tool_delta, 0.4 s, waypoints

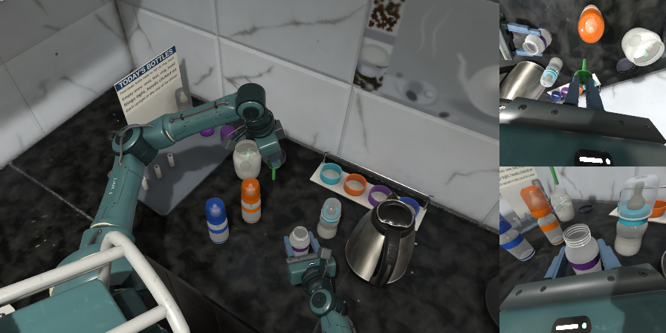R 108 929 527, -20 26 94, 98 0 21, 54. L 44 766 664, 26 96 6, -24 0 97, 13. Base. Camera 998, -2 77 64, 100 2 0

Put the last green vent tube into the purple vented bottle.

R500500500500500500492 L479369512515500556497 B500500500
